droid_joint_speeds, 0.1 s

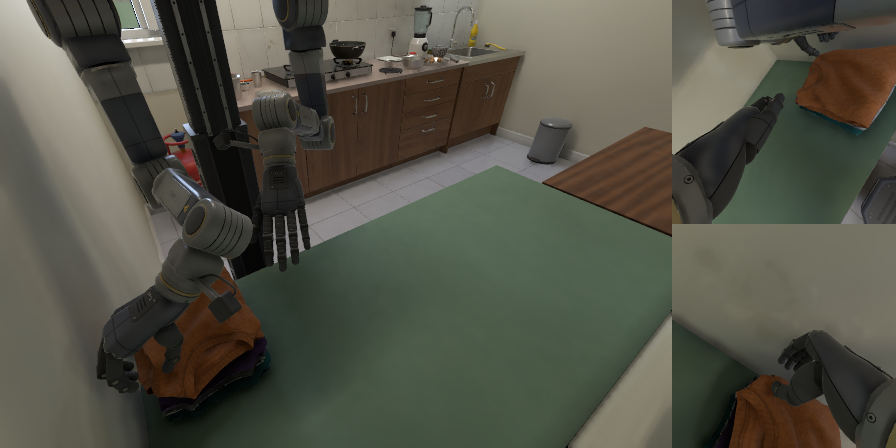R joints -12 25 5 72 -51 -98 89, 506 -294 921, 1 -20 -98, 6 -98 20, 29, tips 15 25 124, 21 69 125, 4 67 125, -12 70 122, -28 72 109. L joints 7 6 -51 111 -7 -79 18, 377 -26 962, 0 0 -100, -90 44 0, 30, tips 56 -104 74, 26 -143 97, 5 -154 102, -17 -145 97, -39 -120 88. Torso joints 708. Base. Camera 838 -180 1354, -67 42 -61, 54 84 -2

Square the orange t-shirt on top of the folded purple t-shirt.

[-0.01, 0.03, -0.01, 0.05, -0.01, -0.06, -0.05, 0.64, 0.000, 0.000, 0.000, 0.000, 0.000, 0.000, 0.000, 0.000, 0.000, 0.000, 0.000, 0.000, 0.000, 0.000, 0.000, 0.00, 0.00, 0.00, 0.00, 0.00, 0.00, 0.00, 0.69, 0.000, 0.000, 0.000, 0.000, 0.000, 0.000, 0.000, 0.000, 0.000, 0.000, 0.000, 0.000, 0.000, 0.000, 0.000, 0.000, 0.001, -0.001, -0.01]
